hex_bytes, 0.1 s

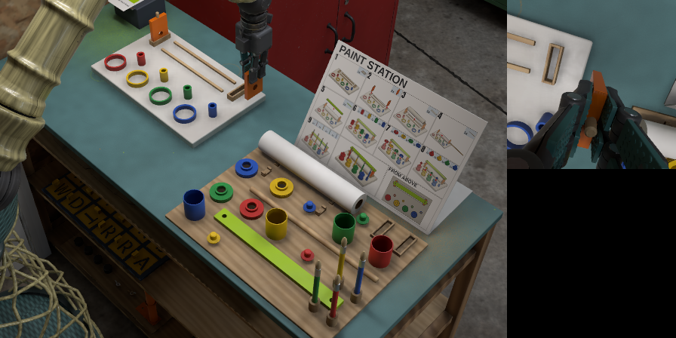R 0 1258 1502, 0 100 0, 70 0 -71, 11. Base. Camera 1407, 0 73 68, 100 0 0

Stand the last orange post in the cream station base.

8156FD82280780C81DFEF800800800
